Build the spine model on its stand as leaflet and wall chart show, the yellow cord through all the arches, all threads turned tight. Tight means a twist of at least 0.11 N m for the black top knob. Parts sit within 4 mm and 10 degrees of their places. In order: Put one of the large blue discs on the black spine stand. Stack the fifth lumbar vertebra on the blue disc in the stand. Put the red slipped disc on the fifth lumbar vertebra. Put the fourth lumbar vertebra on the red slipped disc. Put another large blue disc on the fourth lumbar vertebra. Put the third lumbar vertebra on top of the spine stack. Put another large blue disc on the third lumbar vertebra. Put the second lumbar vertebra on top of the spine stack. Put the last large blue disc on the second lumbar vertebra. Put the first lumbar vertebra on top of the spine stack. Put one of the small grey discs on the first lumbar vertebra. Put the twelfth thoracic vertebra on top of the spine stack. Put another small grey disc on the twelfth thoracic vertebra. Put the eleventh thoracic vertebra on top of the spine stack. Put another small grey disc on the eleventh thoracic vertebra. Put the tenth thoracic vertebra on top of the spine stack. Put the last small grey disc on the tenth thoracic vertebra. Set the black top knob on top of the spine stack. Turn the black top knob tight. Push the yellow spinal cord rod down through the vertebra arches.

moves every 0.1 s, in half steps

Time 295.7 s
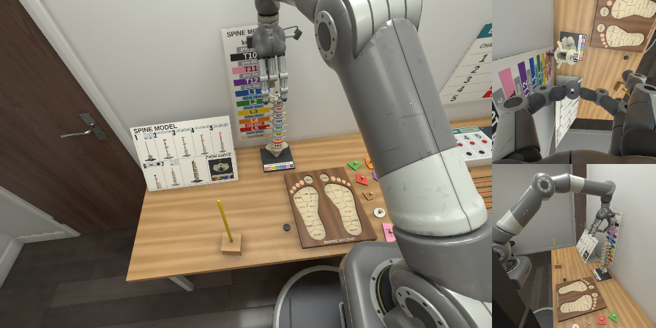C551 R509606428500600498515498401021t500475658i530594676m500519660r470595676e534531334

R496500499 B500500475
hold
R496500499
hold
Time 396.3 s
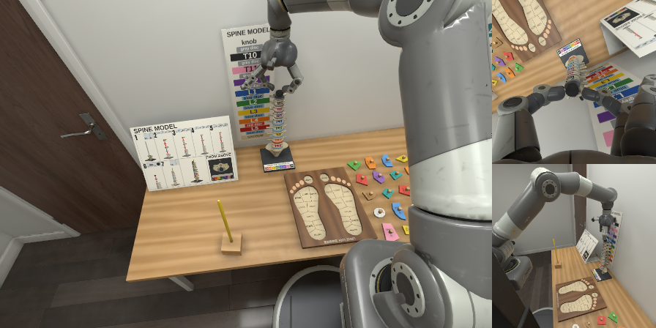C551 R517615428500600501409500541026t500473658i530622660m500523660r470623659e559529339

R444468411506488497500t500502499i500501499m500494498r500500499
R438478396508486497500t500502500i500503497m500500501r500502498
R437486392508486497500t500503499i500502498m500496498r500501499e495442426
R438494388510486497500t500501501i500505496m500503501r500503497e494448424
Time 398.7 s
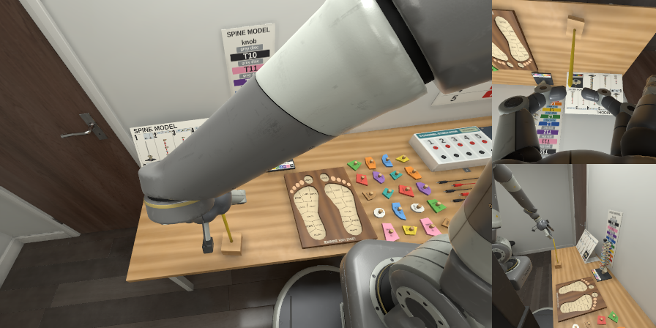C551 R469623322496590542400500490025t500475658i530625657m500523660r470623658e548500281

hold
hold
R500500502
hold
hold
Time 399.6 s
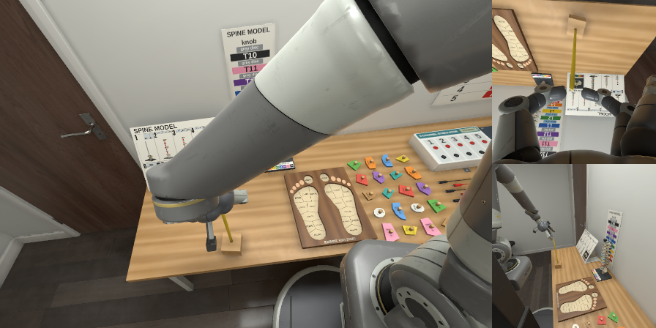C551 R470626323496590542400500491025t500475658i530625657m500523660r470623658e547501283

R503542520
R502534516
R499520508
R501508504500500500500
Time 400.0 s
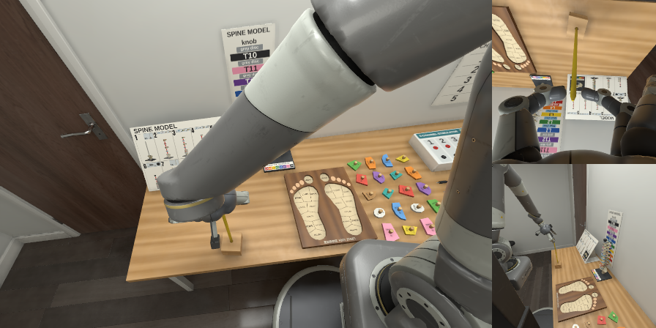C551 R470633327496591542400500491025t500475658i530625657m500523660r470623658e544503289

hold
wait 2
Rt500506500m500495500r500502498
hold
Rm500495500
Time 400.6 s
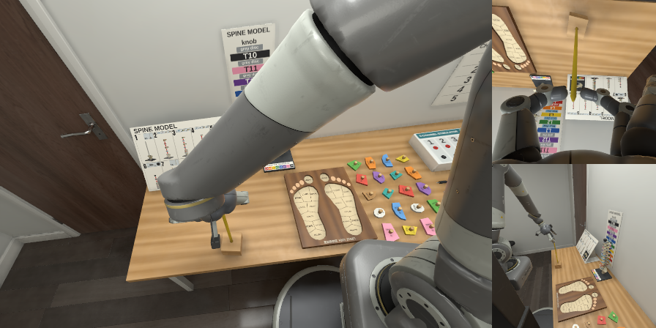C551 R470634327496591542400500491018t500478658i530625657m500520660r470623659e543503290

Rt500504500m500495500r500502498
Rm500495500
Rt500503499m500495500
Rt500504499m500495500
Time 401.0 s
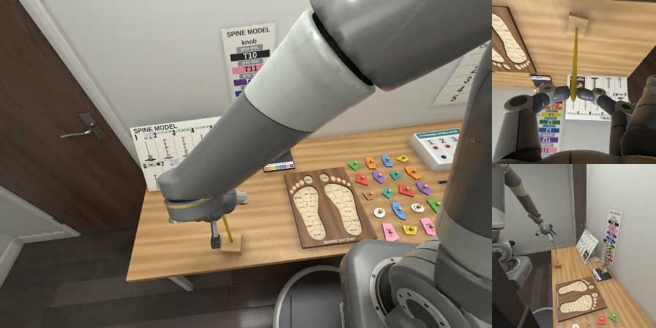C551 R470634327496591542400500491010t500482659i530625657m500515660r470622659e543503290

Rt500504499m500495500
Rt500500499m500498499
Rt500502498i500496503m500495497r500500499
Rt500504497i500493506m500492495r500496503
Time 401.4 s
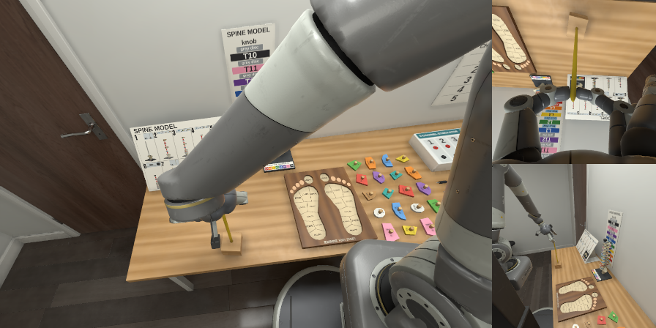C551 R470634327496591542400500491006t500483658i530622659m500512660r470620661e544503290

Rt500505497i500493506m500491495r500493506
Rt500506497i500492506m500490495r500493505
Ri500492506r500495503
Rt500506497i500492506r500496503
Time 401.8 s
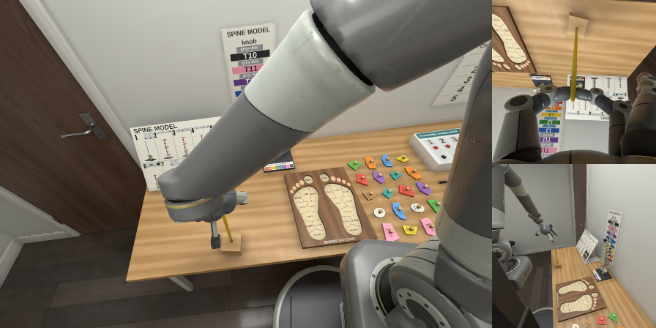C551 R470634327496591542400500491004t500484657i530613666m500511660r470610668e543503290

Ri500492505r500493504
Ri500492505r500493504
R500492500t500506497i500492505r500496502
R500478500i500492505r500495502
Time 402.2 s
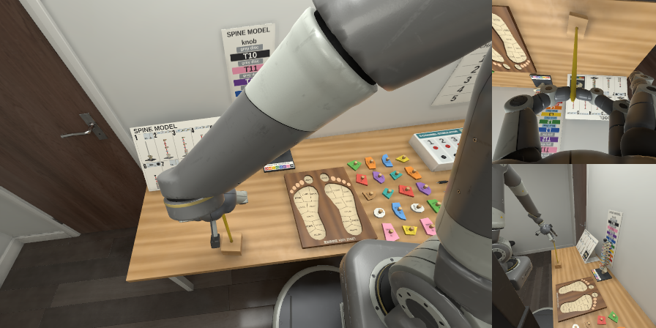C551 R470633327496591542400500490004t500484657i530604672m500511660r470604672e544502289

R500452500r500495503
R500420500m500490495r500494503
R502396502i500499500r500495502
R505380507
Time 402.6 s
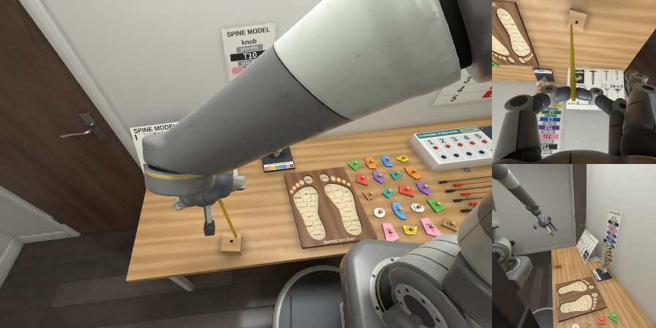C551 R470614327496590542400500490003t500484657i530599675m500511660r470597675e552499276

R512374523500502500500i500499500r500497501
R518378540500504498500i500498501
R527386559500506498500t500506498i500497501
R534398576500508498500
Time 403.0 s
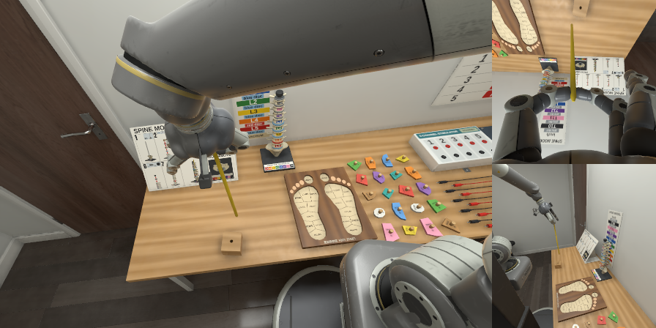C551 R474591335496590542400500492003t500484657i530597675m500511660r470595676e559498261

R542410589500510498500e499502496
R545422596500512500500i500499500m500490494
R548428602500514500500
R548428604500516498500
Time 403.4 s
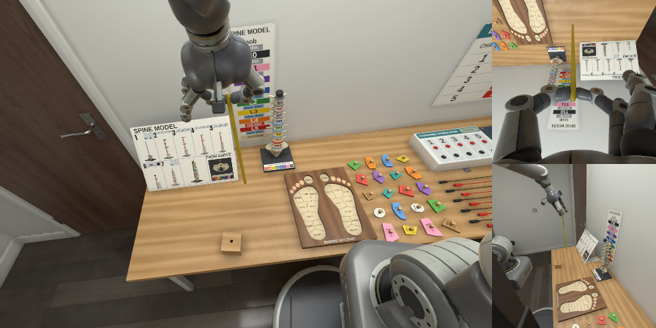C551 R483572355500591542400499500003t500484657i530595676m500511660r470595676e559498263

R544426603502516498500
R539422599502514500500
R536416594502510500500
R533414594502506500500
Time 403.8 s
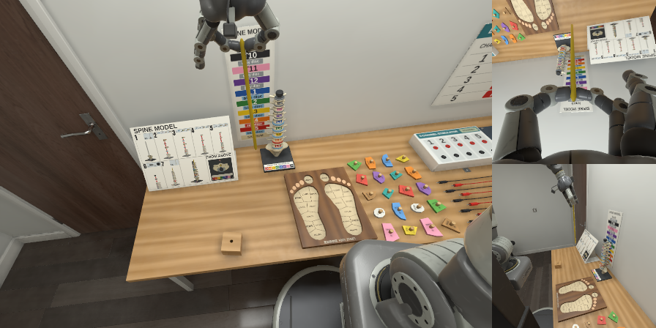C551 R492555377504591542401500510003t500484657i530595676m500511660r470595676e557499276

R531414596
R529416597
R531420594502496498500
R530430593502494500500e488528591
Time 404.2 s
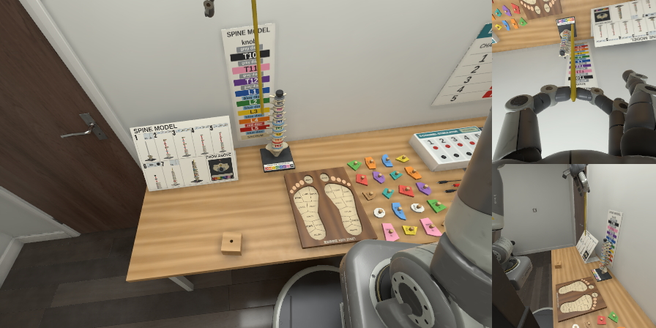C551 R499536398504591541400500510003t500484657i530595676m500511660r470595676e554502294

R532442590502494500500e486534591
R533458586502492500500e485536585
R531472582502490500500
R535490584502488500500
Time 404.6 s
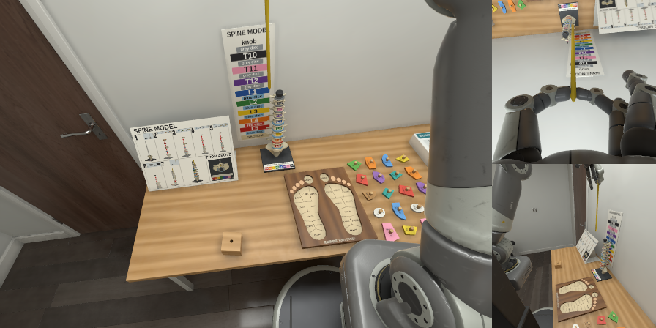C551 R507526416501591542400499504003t500484657i530595676m500511660r470595676e551511313

R542518591502486500500
R548538588502484498500
R541544573502486500500
R530536550502490500500
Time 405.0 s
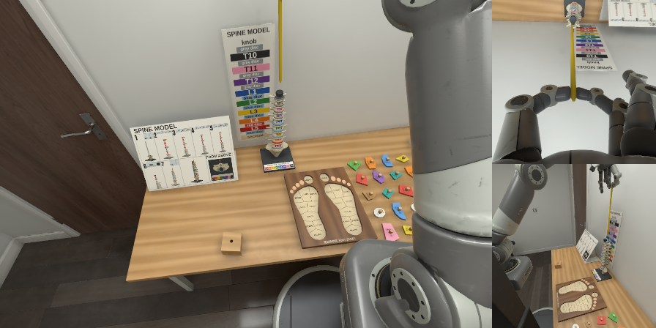C551 R517534436497591541400500493003t500484657i530595676m500511660r470595676e551519327

R517520530
R507508517502498500500
R501504508
hold
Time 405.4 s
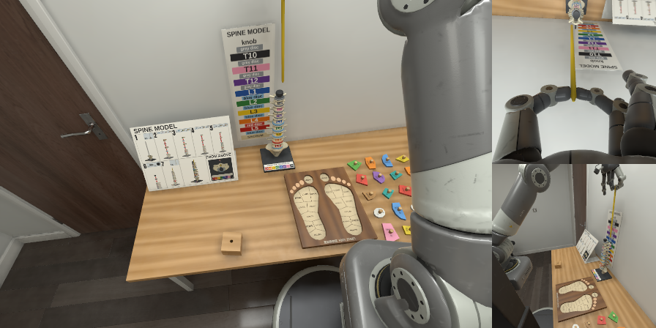C551 R519536439496591542400500491003t500484657i530595676m500511660r470595676e552522330

hold
hold
hold
hold
